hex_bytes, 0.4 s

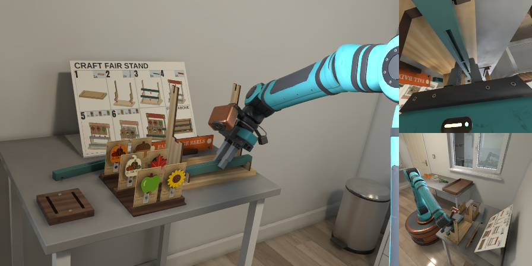R 119 466 1074, -47 82 -33, 57 0 -82, 19. Camera 518, 4 33 94, 99 -13 0

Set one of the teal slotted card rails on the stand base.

81D7F28238037EC816FFF
